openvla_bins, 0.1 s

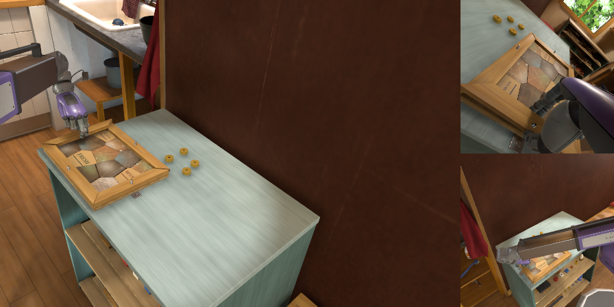R -498 -73 1174, -10 81 58, 64 50 -58, 27, tips 14 23 122, 24 64 123, 7 66 123, -8 29 64, -17 31 57. Base. Camera 719, 10 -81 -58

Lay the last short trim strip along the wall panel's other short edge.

128 128 128 128 128 128 34 128 128 128 128 128 128 128 128 128 128 128 128 128 128 128 128 128 128
